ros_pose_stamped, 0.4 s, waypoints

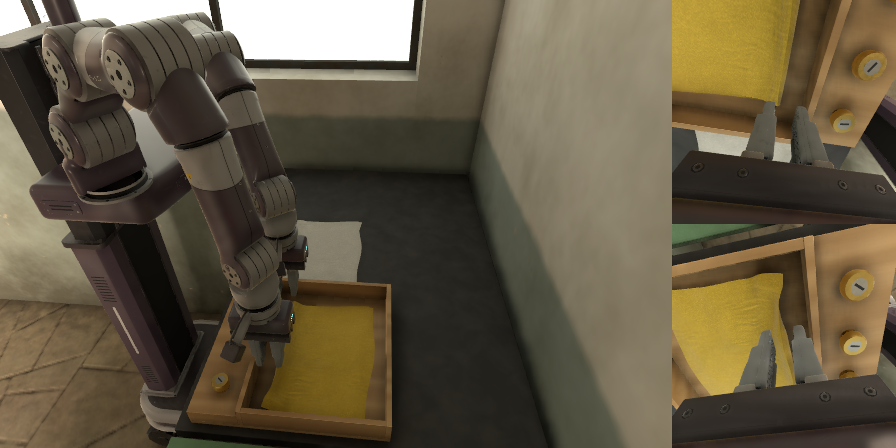R 371 -381 80, 1 0 -100, -100 -1 -1, 22. L 367 -217 81, 0 0 -100, -100 0 0, 22. Base. Camera 542 -785 687, -10 79 -61, 99 11 -2
right_pose: {position: {x: 0.3715, y: -0.3812, z: 0.0797}, orientation: {x: -0.710, y: 0.704, z: -0.004, w: 0.002}}
right_gripper: {position: 0.0224}
left_pose: {position: {x: 0.3667, y: -0.2168, z: 0.0806}, orientation: {x: -0.709, y: 0.705, z: -0.001, w: 0.002}}
left_gripper: {position: 0.0215}
base: {forward: 0.0000, left: 0.0000, turn_left: 0.000}

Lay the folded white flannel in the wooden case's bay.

right_pose: {position: {x: 0.3433, y: -0.2198, z: 0.0909}, orientation: {x: -0.711, y: 0.704, z: 0.000, w: 0.001}}
left_pose: {position: {x: 0.3380, y: -0.0544, z: 0.0913}, orientation: {x: -0.709, y: 0.705, z: 0.004, w: 0.002}}
base: {forward: 0.0000, left: -0.0001, turn_left: 0.000}
